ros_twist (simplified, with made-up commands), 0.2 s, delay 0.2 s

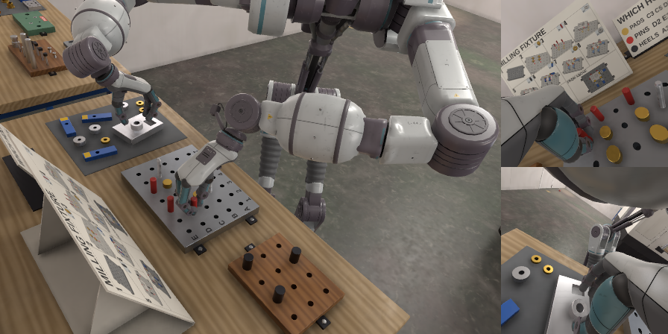R 195 -541 64, -1 2 -100, -60 80 2, 48, tips 21 24 153, 34 92 155, 9 92 154. L 520 -315 58, 5 -2 -100, -74 67 -5, 3, tips 22 -45 153, 34 -67 154, 9 -71 154. Camera 1188 -231 755, -76 4 -64, -4 99 12

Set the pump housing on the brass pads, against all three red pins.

right_twist: {linear: {x: 0.000, y: 0.003, z: -0.036}, angular: {x: 0.00, y: 0.00, z: 0.00}}
right_gripper: {position: 0.048}
right_thumb: {thumb_x: 0.000, thumb_y: 0.000, thumb_z: 0.000}
right_index: {index_x: 0.000, index_y: 0.000, index_z: 0.000}
right_middle: {middle_x: 0.000, middle_y: 0.000, middle_z: 0.000}
left_twist: {linear: {x: 0.002, y: -0.001, z: -0.010}, angular: {x: 0.00, y: 0.00, z: 0.00}}
left_gripper: {position: 0.000}
left_thumb: {thumb_x: -0.019, thumb_y: 0.124, thumb_z: 0.063}
left_index: {index_x: 0.014, index_y: -0.064, index_z: 0.030}
left_middle: {middle_x: 0.007, middle_y: -0.059, middle_z: 0.039}
